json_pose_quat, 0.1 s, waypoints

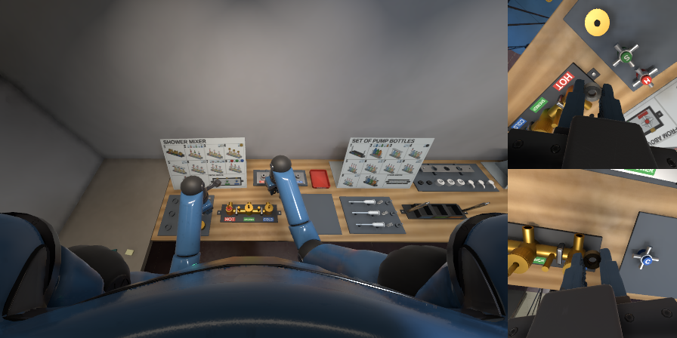R 456 -99 143, 0 0 -100, 34 -94 0, 21. L 365 212 145, 0 1 -100, 82 57 0, 21. Base. Head 0 57. Camera 100 0 890, 54 0 -84, 0 -100 0
{"right": {"position": [0.456, -0.099, 0.143], "rotation": [0.002, -0.985, -0.173, -0.001], "gripper": 0.021}, "left": {"position": [0.365, 0.212, 0.145], "rotation": [0.002, -0.462, -0.887, -0.002], "gripper": 0.021}, "base": [0.000, 0.000, 0.000], "head": [0.001, 0.998]}

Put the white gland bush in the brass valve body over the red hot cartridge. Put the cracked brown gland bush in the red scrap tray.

{"right": {"position": [0.465, -0.126, 0.139], "rotation": [0.002, -0.987, -0.162, -0.003], "gripper": 0.012}, "left": {"position": [0.375, 0.183, 0.143], "rotation": [-0.001, -0.462, -0.887, 0.001], "gripper": 0.012}, "head": [0.000, 0.986]}
